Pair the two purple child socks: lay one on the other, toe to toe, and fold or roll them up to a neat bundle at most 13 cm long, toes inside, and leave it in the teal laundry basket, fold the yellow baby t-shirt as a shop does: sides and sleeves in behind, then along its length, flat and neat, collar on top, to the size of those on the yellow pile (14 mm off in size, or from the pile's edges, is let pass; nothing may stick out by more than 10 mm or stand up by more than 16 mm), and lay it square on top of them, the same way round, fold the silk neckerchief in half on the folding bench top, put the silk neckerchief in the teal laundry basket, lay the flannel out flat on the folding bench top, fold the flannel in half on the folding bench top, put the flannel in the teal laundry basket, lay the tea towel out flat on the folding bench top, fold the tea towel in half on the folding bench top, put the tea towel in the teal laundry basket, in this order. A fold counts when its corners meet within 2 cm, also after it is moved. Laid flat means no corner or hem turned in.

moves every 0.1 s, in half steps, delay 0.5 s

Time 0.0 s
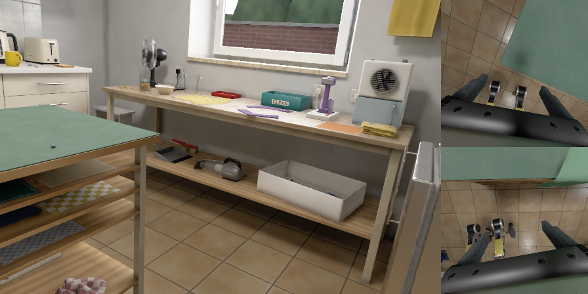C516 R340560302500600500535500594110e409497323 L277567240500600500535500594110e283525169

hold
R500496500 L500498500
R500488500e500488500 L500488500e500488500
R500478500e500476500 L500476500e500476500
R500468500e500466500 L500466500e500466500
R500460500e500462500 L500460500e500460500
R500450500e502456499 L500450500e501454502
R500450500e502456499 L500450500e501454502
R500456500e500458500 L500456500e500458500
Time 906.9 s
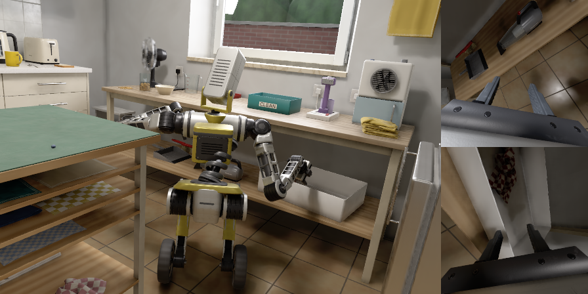C516 R642664694551564557544423547052e579648602 L457625732520580557522553418060e383606677

R519528544495508512500
R514530541495510515500
R510534536493510516500
R507538533491514521500
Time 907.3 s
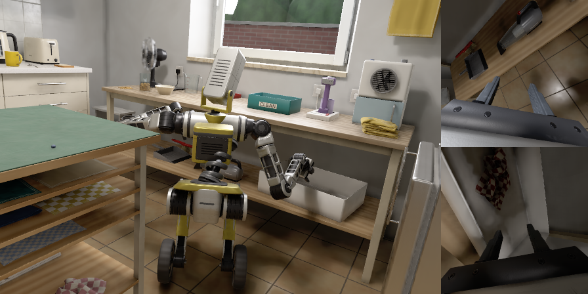C516 R648665705551565557546424547052e587651615 L457625732520580557522553418060e383606677

R504542533491518526500
R500542531489518530500
R499538527488518529500
R497532521490516522500
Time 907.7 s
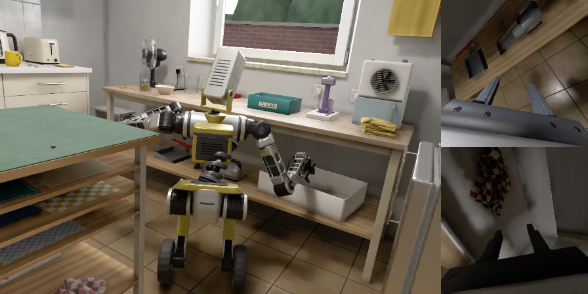C516 R651672714547572551556431546052e592652627 L457625732520580557522553418060e383606677

R497524515491512518500
R499514508495508510500
R500504503
hold
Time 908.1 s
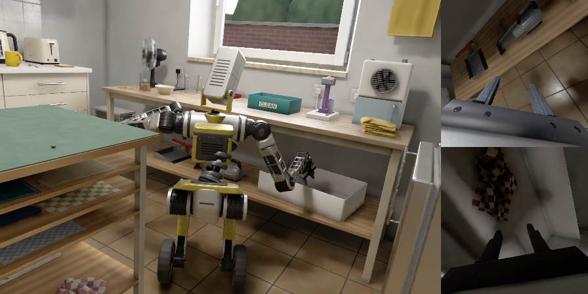C516 R652680721537584539574447543052e595650641 L457625732520580557522553418060e383606677

hold
R504504505500506506500
R508508509499516511500
R513512512500524516500
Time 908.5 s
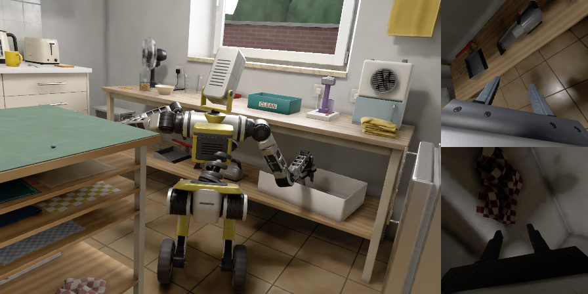C516 R652685724531590532582458539052e596649647 L457625732520580557522553418060e383606677

R514514514500528516503
R514516514499530517500
R514518514499532517500
R513518512500532516500
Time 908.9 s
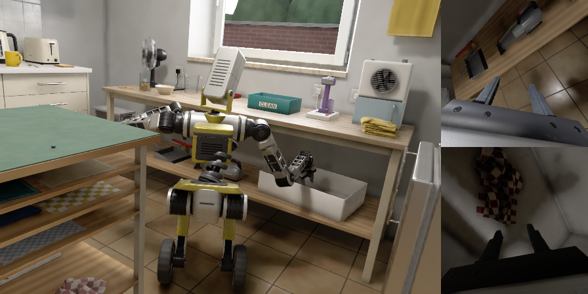C516 R652685724530590531584460536052e597649650 L457625732520580557522553418060e383606677

R512518514500534516500
R512518511499534514500
R509518508500534513500
R507520505502534512500
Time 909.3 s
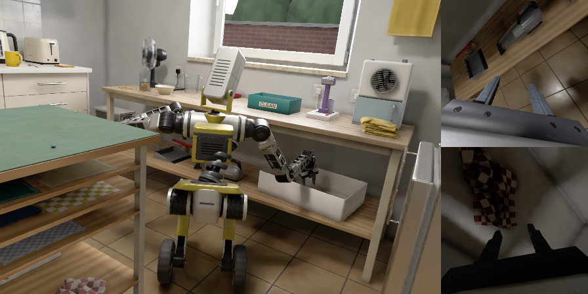C516 R655689727524594525594472517055e598645659 L457625732520580557522553418060e383606677

R504520505502534509500
R501520502504536507500
R501522502505536506500
R503522500505536506500
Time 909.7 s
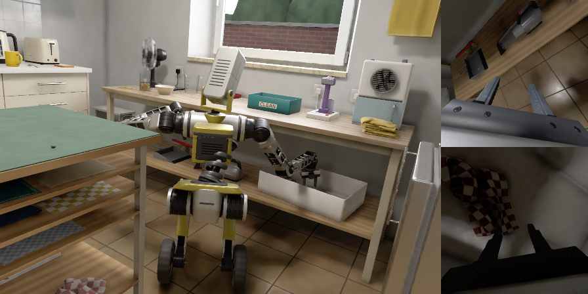C516 R658693730519596519598483493055e599641667 L457625732520580557522553418060e383606677

R503520500504536507500
R502520499504536507500
R503522500505534506500
R500524500504532505500
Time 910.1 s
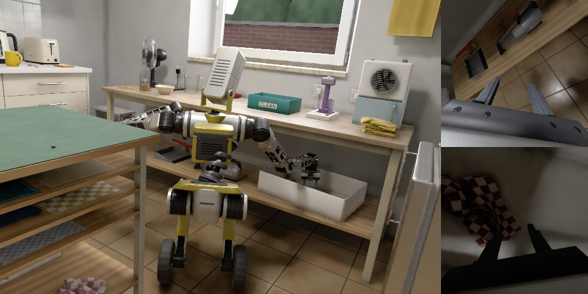C516 R659697731517597517594490466055e598639671 L457625732520580557522553418060e383606677

R501520502504528505500
R500520500503520503500
R502518499501512502500
R500518500
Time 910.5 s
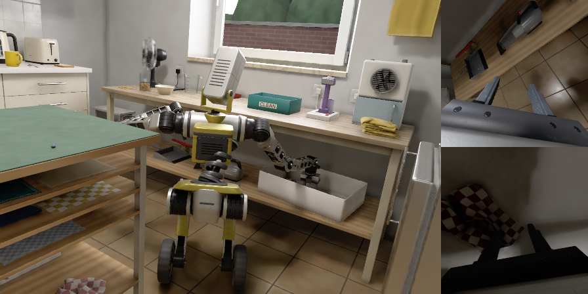C516 R659702730516598515582496442055e598637674 L457625732520580557522553418060e383606677

R500514500
R500512500500500500500
R501510502
hold
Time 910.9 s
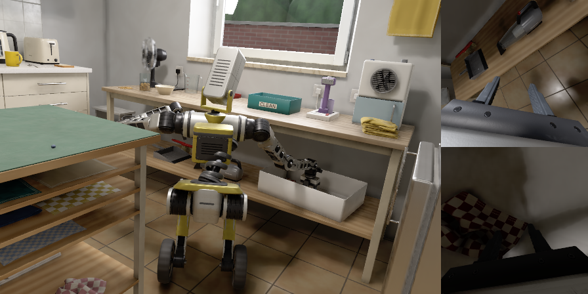C516 R659707731516598515570500428055e599635676 L457625732520580557522553418060e383606677

hold
hold
hold
hold
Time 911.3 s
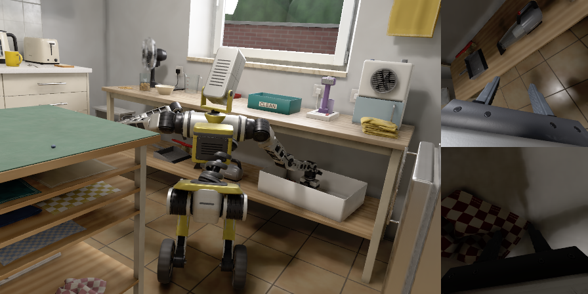C516 R659710731516598515569500427055e600634677 L457625732520580557522553418060e383606677

R499504498
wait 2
R499504498500500500497
R499504498500500500496
hold
R499504498500500500497
hold
R499504498497500500497
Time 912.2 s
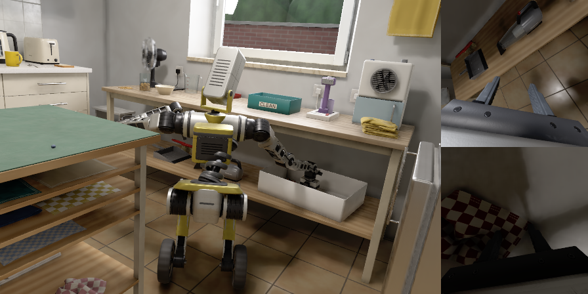C516 R659710731516598515569500427055e600634677 L457625732520580557522553418060e383606677

hold
R500504497500500500497
hold
R499504498499498498497
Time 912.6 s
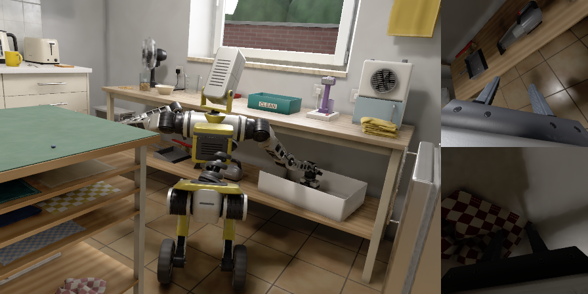C516 R659710731516597516568501427048e600634676 L457625732520580557522553418060e383606677

hold
R499504498498500501497
hold
R499504498500500500497
